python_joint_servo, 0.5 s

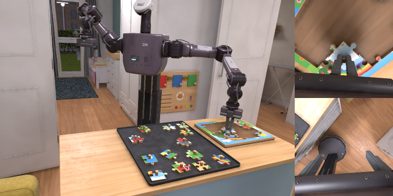R joints -9 136 36 125 -75 48 150, 367 -247 384, 0 0 -100, 0 -100 0, 110. L joints 91 109 -115 92 -66 -1 -118, 235 611 52, 0 0 -100, 18 98 0, 11. Torso joints 761. Base. Camera 1488 563 547, -90 -33 -28, -36 93 5
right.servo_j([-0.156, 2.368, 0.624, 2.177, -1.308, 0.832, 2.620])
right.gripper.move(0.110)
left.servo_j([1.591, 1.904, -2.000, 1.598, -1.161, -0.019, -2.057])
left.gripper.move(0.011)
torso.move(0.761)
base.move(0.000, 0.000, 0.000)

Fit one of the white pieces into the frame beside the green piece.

left.servo_j([1.579, 1.883, -2.038, 1.580, -1.109, -0.008, -2.058])
left.gripper.move(0.000)
